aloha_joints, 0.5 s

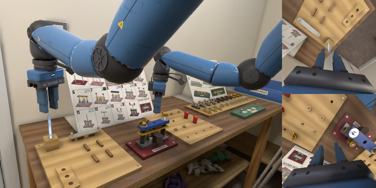R joints -16 20 79 0 -100 -29, 541 -83 913, 0 0 -100, -71 70 0, 36. L joints 12 33 68 0 -101 18, 616 327 966, 0 0 -100, -50 87 0, 28. Torso joints 782. Base. Camera 2 450 1204, 74 -60 -30, -61 -79 7
[0.203, 0.579, 1.191, -0.002, -1.771, 0.321, 0.30, -0.278, 0.354, 1.387, 0.005, -1.741, -0.513, 0.38, 0.782, 0.000, 0.000, 0.000]

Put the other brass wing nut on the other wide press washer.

[0.204, 0.579, 1.190, -0.002, -1.771, 0.321, 0.30, -0.053, 0.500, 1.038, -0.002, -1.534, -0.514, 0.38, 0.782, 0.000, 0.000, 0.000]
